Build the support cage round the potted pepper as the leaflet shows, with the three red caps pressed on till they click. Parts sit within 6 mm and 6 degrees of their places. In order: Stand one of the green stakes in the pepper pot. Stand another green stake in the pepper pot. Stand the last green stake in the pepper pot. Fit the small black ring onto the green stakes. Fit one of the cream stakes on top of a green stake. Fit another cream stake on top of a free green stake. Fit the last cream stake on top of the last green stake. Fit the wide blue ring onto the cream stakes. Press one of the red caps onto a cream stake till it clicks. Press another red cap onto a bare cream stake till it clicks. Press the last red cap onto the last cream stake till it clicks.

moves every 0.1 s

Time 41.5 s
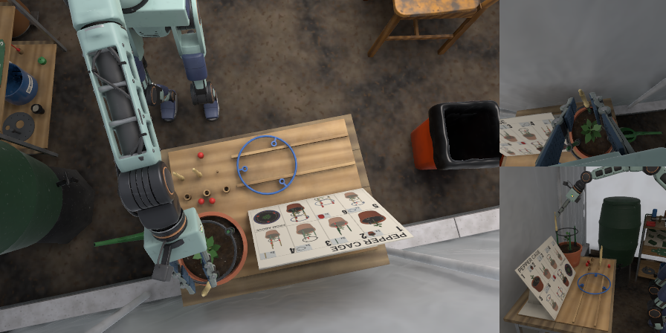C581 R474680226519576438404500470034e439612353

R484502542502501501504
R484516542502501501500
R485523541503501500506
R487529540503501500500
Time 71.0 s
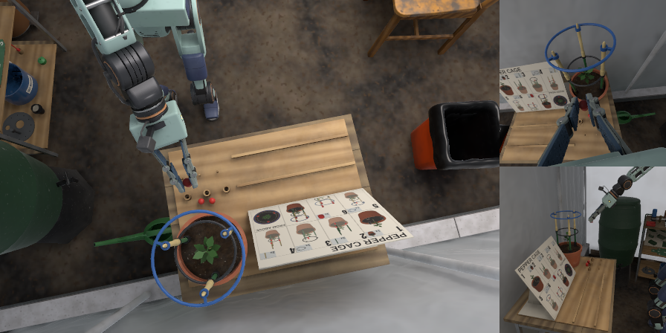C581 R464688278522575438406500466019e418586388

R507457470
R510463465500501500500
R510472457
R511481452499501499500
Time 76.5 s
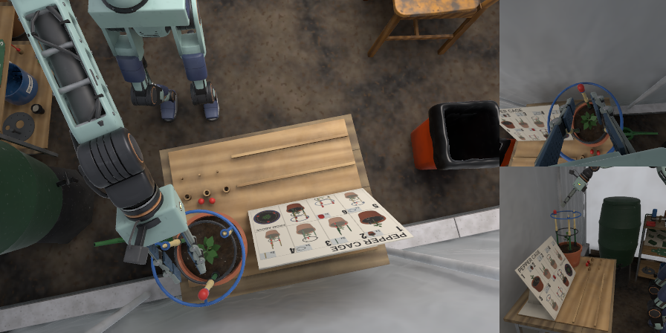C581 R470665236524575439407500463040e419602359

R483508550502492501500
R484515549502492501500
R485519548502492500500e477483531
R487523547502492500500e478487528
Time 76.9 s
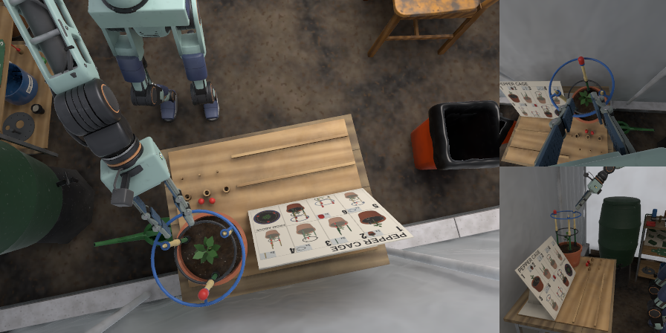C581 R463671258530576443412500453039e409592375

R487525545502492501504
R489531542502492501500
R492537537502491501500
R496544526502491501500
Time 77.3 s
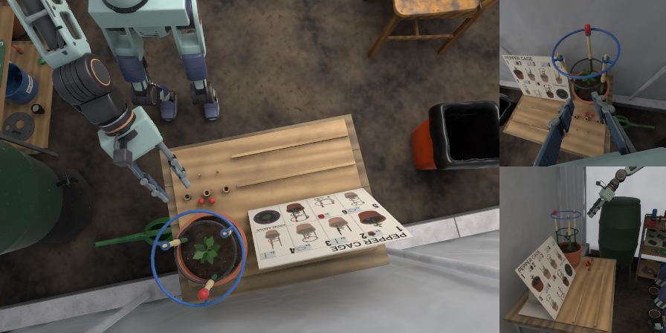C581 R458684276536577448418499443043e402589384

R500550517502491501500
R504553507502491500500
R507553499502491500500
R508553494501492501500
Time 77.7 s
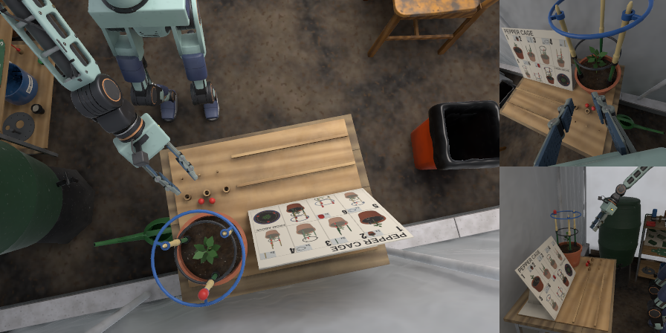C581 R459707280542579455427500432043e394597370

R510553492501493501500
R510552492501493501500
R509552491501493501500
R509552491501494501500
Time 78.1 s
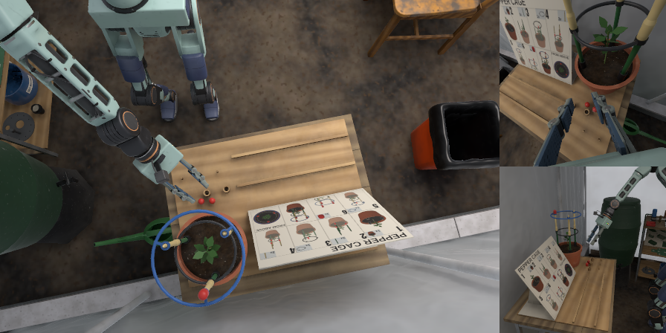C581 R463730276546580461435500424043e392612352

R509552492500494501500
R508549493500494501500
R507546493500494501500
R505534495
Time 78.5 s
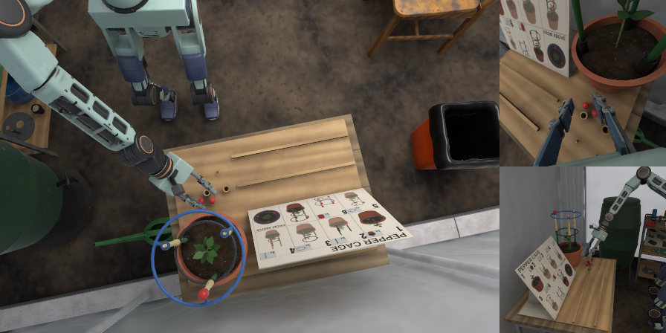C581 R467752273548581466443500418043e392631339

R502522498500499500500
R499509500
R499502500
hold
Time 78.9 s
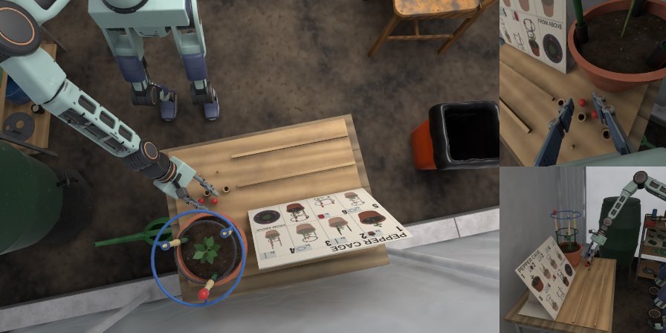C581 R468758272549581467444500417043e392636336

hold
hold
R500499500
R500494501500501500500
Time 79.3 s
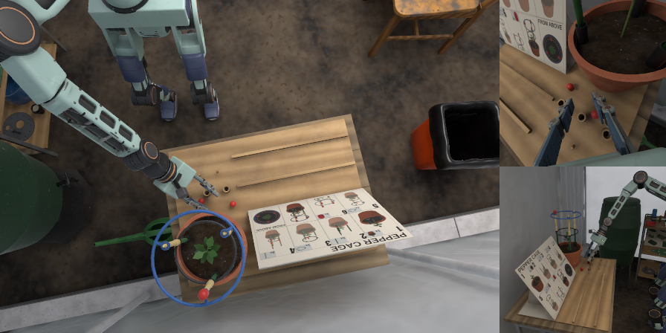C581 R468757272549581467444500417043e392635336

R501488503500503500500
R503484507500507500500
R506484511500511500500
R509486511500514500500
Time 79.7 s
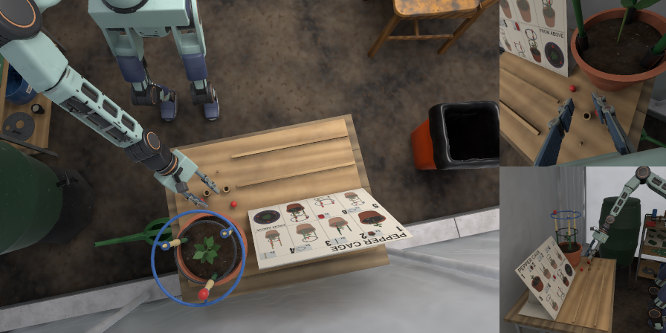C581 R469751275545581462436500424043e399626340

R513488507501516500500
R518492501501517501500
R522496497500517501500
R520502494500517500500
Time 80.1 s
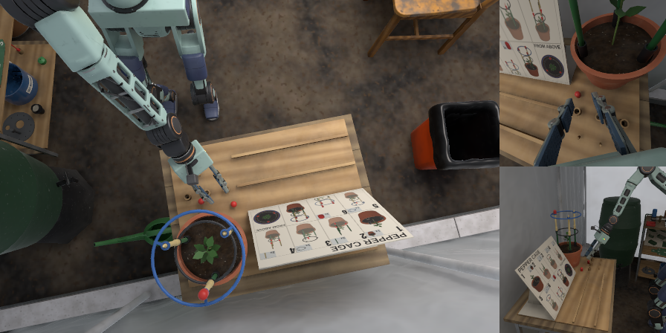C581 R476748276534581452418501442043e421617345

R515508492500517500500
R511514492500516501500
R508519492500514501500
R504519495500509501500
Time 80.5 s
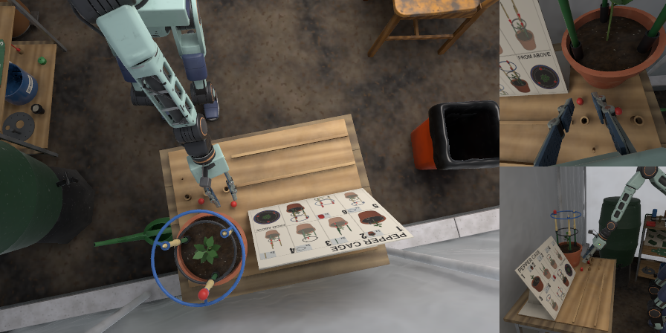C581 R481752273523581446408501461043e443621347

R501515498500504500500
R500508499
hold
hold
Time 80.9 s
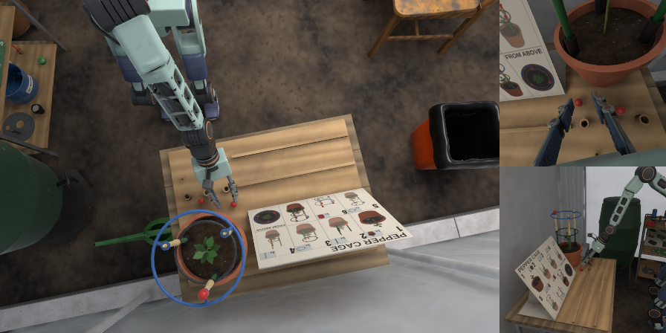C581 R481757272520581445406501467043e446624346

hold
hold
R503501499500498501500
R507502497499495501500
R511504495499493500500
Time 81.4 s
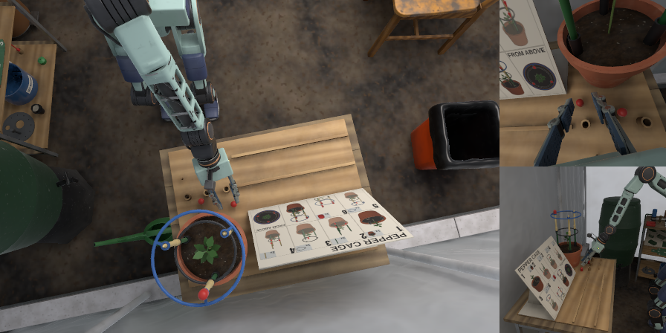C581 R483758271521581445407500463043e446625346

R512507494500492500495
R509513496500495500500
R505517499500498500491
R501518500
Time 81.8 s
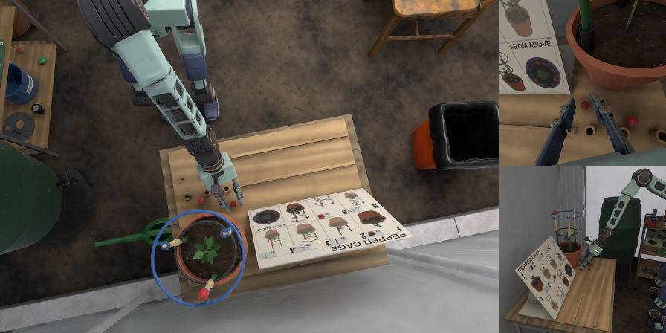C581 R487762270525581447410499457037e444630342

R499515500
R500509500
R500505500499500500466
R500503500
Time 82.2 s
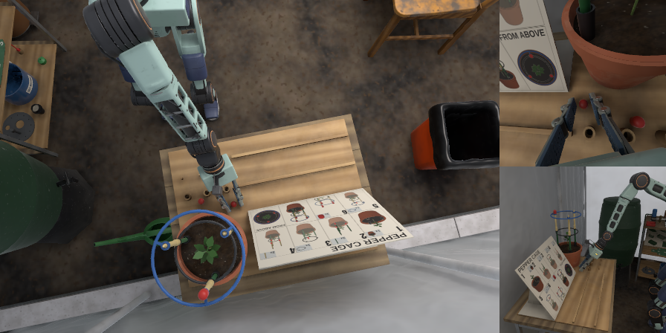C581 R487768269525581447410499456029e445634340

hold
R500501500
hold
hold
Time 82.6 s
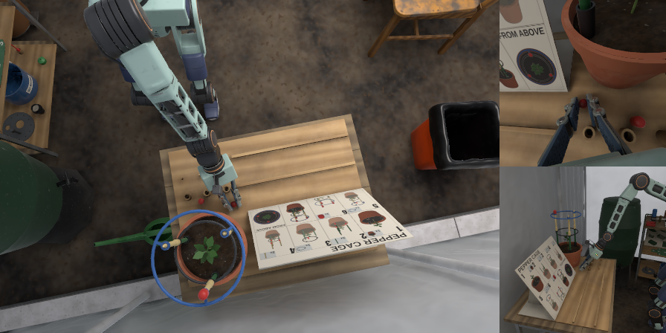C581 R487768269525581446410499456019e445634340

R500493500
R500484501
R498469503
R495458506501502500500
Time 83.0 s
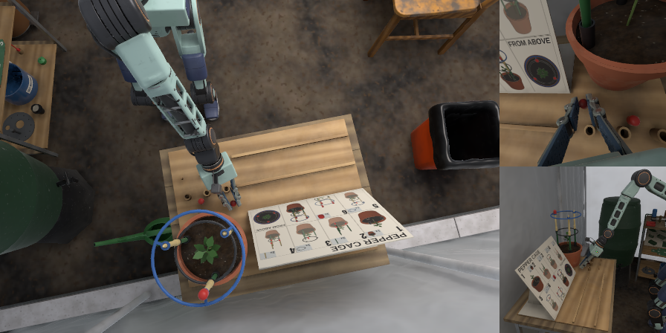C581 R486761270525581446410499456019e444628343

R494449508501503500500
R494448509500503500500
R493447509500503500500
R493448509
